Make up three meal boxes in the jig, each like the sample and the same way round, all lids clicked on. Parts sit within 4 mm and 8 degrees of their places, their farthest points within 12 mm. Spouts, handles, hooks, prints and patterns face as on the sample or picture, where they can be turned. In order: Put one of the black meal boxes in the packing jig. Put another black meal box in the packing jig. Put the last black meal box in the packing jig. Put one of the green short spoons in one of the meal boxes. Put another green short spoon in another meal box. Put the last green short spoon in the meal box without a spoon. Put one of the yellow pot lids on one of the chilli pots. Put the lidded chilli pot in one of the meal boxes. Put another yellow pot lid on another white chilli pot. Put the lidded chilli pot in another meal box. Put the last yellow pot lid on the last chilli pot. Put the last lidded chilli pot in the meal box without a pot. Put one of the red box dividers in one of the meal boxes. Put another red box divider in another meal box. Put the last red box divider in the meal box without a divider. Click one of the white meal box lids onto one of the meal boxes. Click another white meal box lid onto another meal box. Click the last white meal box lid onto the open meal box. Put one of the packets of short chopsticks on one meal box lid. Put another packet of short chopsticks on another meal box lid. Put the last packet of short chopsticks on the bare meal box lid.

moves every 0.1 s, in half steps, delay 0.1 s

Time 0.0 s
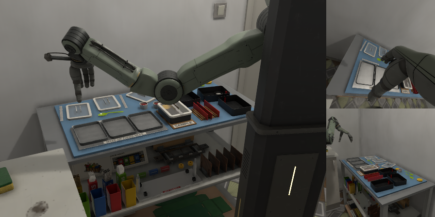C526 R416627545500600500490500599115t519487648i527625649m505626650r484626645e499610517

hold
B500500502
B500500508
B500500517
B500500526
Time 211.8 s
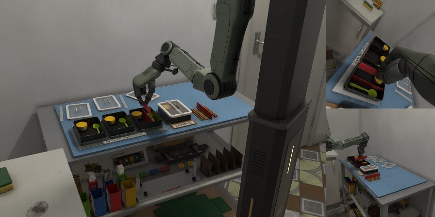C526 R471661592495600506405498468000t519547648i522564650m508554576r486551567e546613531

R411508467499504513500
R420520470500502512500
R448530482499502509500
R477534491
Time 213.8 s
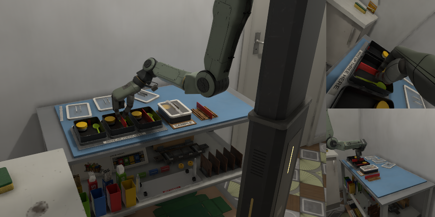C526 R448675584486599496406486470000t520547648i522564650m508554576r486552567e539612536

hold
hold
R500508500
R499520502
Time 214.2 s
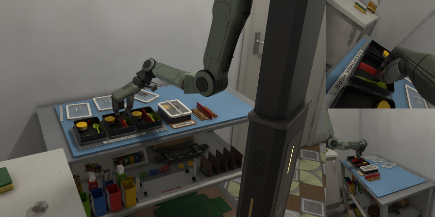C526 R448675584487599495405486470000t520547648i522564650m508554576r486552567e539612536

R499524502
R500520500
hold
R500502500
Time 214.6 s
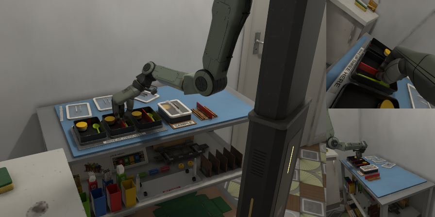C526 R448680584487599495405486470000t520547648i522564650m508554576r486552567e538612537

hold
hold
R497498498502500489500t502507498i501494498
R494498499505500480500t500502499i500498499
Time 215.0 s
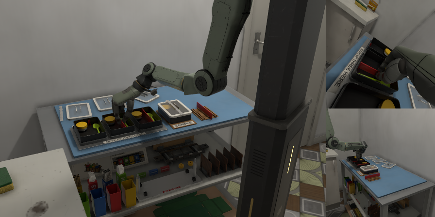C526 R448680584488599496405487471000t520547648i522564650m508554576r486552567e538612537

R494496499505500484500t500499500i500501500
R497496501
R500486500t500499500i500501500
R500476500t500499500i500501500
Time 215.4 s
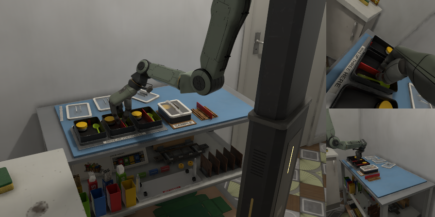C526 R447679584497600498405497470000t519546648i522566650m508554576r486552567e536612538

R501472498t500497500i499503500
R500472500t500497500
R500484500i499503500m500500502r500499502
Ri500502500m500499506r500497507
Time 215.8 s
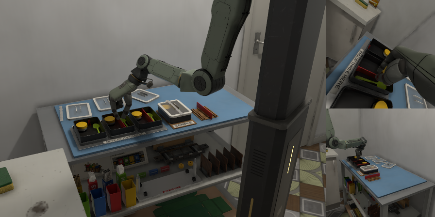C526 R447673584497600498405496470000t519543648i522568650m508554576r486552567e537612537

R500500500i500502500m500497507r500497508
Rm500499508r500498508
Rr500499506
Rt501499500m500501505
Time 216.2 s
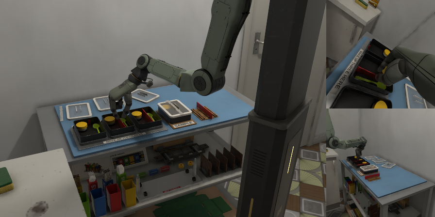C526 R448673584497600498405496470000t519543648i522571650m508552584r486549576e537612537

Rt500499500
Rm500500503
Rm500500502
R500490500r500500501
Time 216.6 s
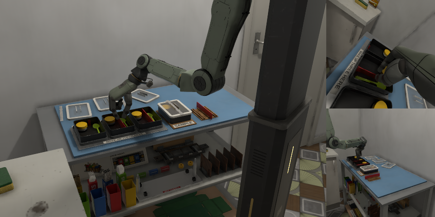C526 R447673584497600498405496470001t519542648i522571650m508552588r486548579e537612537

R500472500
R510456503
R526446511502500501500
R550452517503498499500
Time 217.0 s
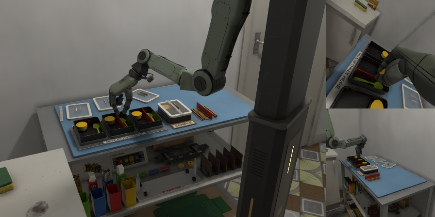C526 R449666584497600498405496470001t519542648i522571650m508552589r486548580e537612537

R575478525503498499500
R590498532504496500500
R596506535504496500500
R596506535505496499500
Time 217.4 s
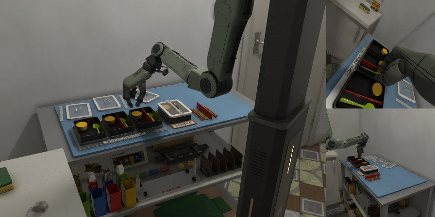C526 R466662590495600502405496468001t519542648i522571650m508552589r486548580e543613534

R596508535
R596508535505498499500
R596506535505496499500
R596506535505496499500
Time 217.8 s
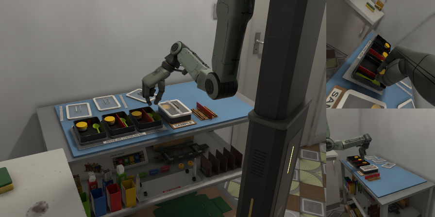C526 R486663598495600505406497466001t519542648i522571650m508552589r486548580e547614531

R596508535505496499500
R596508535504496498500
R596506535504496498500
R596506535505496499500
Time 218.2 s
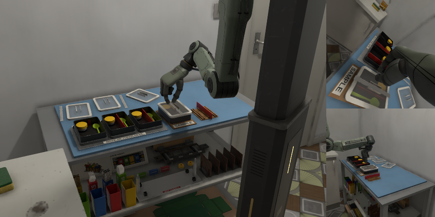C526 R507664606494599509407497463001t519542648i522571650m508552589r486548580e549614532

R596508535505498499500
R596508535505498499500
R597506536505496499500
R593508535504496498500
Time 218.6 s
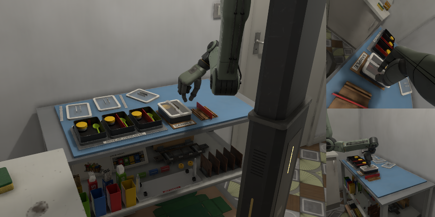C526 R528665613493599513408498461001t519542648i522571650m508552589r486548580e552613536

R589514533504496498500
R573522526
R544528516503498499500
R521526508
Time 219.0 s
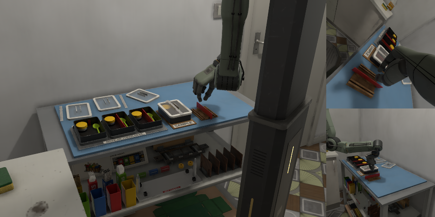C526 R546670620492598515409499459001t519542648i522571650m508552589r486548580e557611545

hold
hold
hold
hold
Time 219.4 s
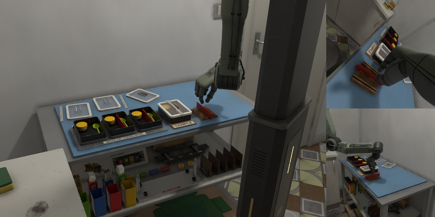C526 R547671620492598516409499459001t519542648i522571650m508552589r486548580e557611546

R500514500
R500530500
R499534502
R499532502
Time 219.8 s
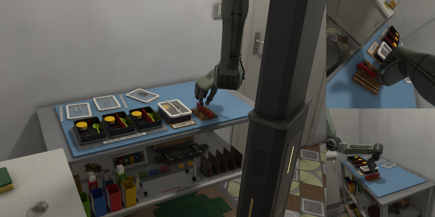C526 R547675620492599515409499459001t519542648i522571650m508552589r486548580e557611546

R500530500
R499526497
R501516498
hold
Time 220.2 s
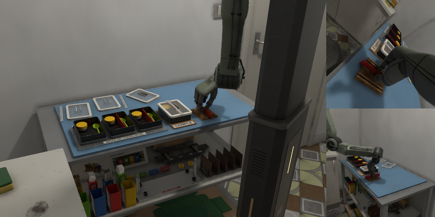C526 R547682620492598515409499459001t519542648i522571650m508552589r486548580e557611547

R500500500
Rt500501500i500499500
Rt500504500i500496500
hold
Rt500504500i500495500
Rt500504500i501495500
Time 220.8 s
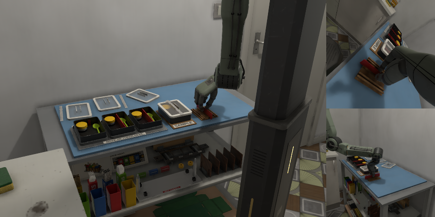C526 R547682620492598516409500459000t519545648i522567650m508552589r486548580e557611547

Rt500504500i501495500
Rt500501499i500498499
Rt501505498i501495498m500500498r500500498
Rt501508497i501491496m500500496r500500496
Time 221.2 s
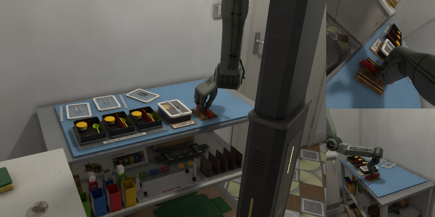C526 R547682620492598516409500459000t519546649i522565651m508552589r486548580e557611547

Ri501492497
Rt501508497m500500496r500500496
Rm500500496r500500497
Rm500500496r500500497
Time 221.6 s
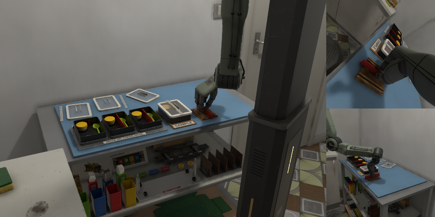C526 R547682620492598516409500459000t520547648i522564650m508552585r486548576e557611547

Ri501492497m500500496r500501497
hold
R500496500m500500496r500501497
R500484500
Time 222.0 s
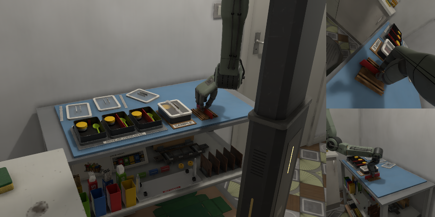C526 R547682620492598516409500459000t520547648i522564650m508553580r486549572e557611547

R498470499m500501497r500501497
R497450498
R487438495
R458440485500502500500m500501499r500502499
